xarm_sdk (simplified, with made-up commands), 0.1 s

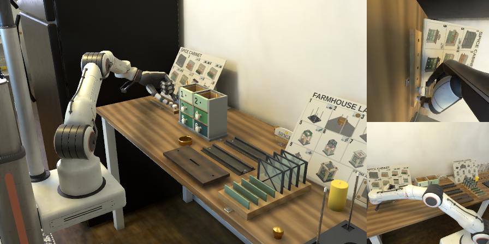R 675 413 55, 27 -77 -57, 94 33 0, 21, tips 21 37 176, 22 97 178, 9 62 105, -14 57 93, -31 56 85. Base. Camera -218 -1162 694, 48 78 -39, 85 -53 -2
arm.set_servo_cartesian([674.8, 413.4, 55.4, -179.9, 54.9, 109.6])
arm.set_gripper_position(131)
arm.move_thumb(21.0, 37.0, 176.2)
arm.move_index(21.6, 96.7, 178.3)
arm.move_middle(9.2, 62.1, 105.2)
arm.move_ring(-13.9, 57.1, 93.4)
arm.move_little(-30.7, 55.8, 84.8)
base.move(0.0, 0.0, 0.0)

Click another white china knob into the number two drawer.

arm.set_servo_cartesian([674.1, 414.1, 44.7, -180.0, 54.9, 109.6])
arm.set_gripper_position(128)
arm.move_thumb(21.2, 37.1, 176.2)
arm.move_index(21.0, 95.6, 178.2)
arm.move_middle(9.2, 61.8, 105.0)
arm.move_ring(-14.0, 57.0, 93.3)
arm.move_little(-30.1, 55.9, 84.4)
base.move(-0.1, 0.2, 0.0)
